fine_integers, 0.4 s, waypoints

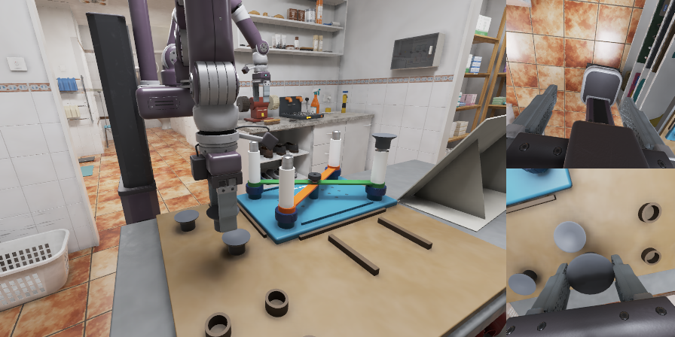R 0 -515 974, -1 -1 -100, -6 -100 1, 59. L 438 180 1137, 0 0 -100, 0 -100 0, 94. Base. Camera -108 -884 1192, 40 86 -32, 90 -43 -2
49,-51488,97429,31324,-895,-107,5860,43762,17984,113689,-31403,0,12,9400,0,0,0

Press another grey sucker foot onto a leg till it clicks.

11555,-47852,108510,31403,-880,-49,4910,43817,17948,113684,-31418,1,15,9400,-4,0,-5
